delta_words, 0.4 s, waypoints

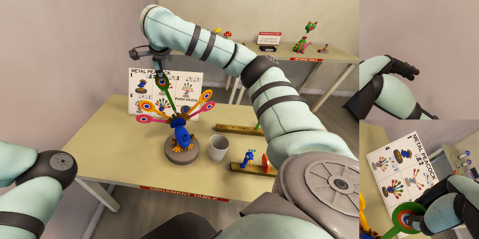R -71 237 488, 10 99 2, -27 1 96, 1, tips 13 31 104, 17 45 105, 4 45 106. L -590 83 71, -69 20 69, 67 -17 72, 81, tips 13 10 103, 18 -89 104, 3 -89 105. Base. Head -28 43. Camera 653, 0 68 73, 100 0 0

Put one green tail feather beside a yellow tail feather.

R left 29 down 21 away 3 tipaway 1 ccw 2 tipright 1 close 1t501511496i500494497m501496498 L left 1 tipaway 0 B500500500
